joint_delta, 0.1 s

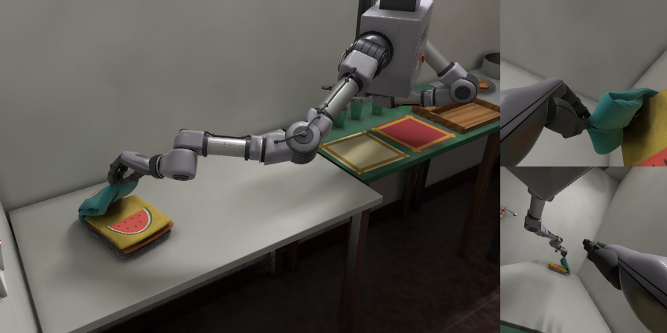R joints -58 -2 137 -89 60 89, 167 -25 966, 30 70 -65, 47 49 74, 29, tips 55 104 74, 30 143 97, 5 154 102, -20 144 98, -44 122 85. L joints 18 61 64 96 -21 -71, 584 747 988, 62 41 -67, -78 29 -55, 0, tips 13 -41 124, 21 -52 126, 5 -45 124, -11 -47 122, -28 -49 109. Torso joints 428. Base. Camera -250 1569 1703, 38 -76 -52, -90 -44 -2

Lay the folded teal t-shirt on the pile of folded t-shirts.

R500500500500500500499i500500500m500500500r500499500l500500500 L461519514536525490500t508462477i498526487m500509494r500500500l500500500
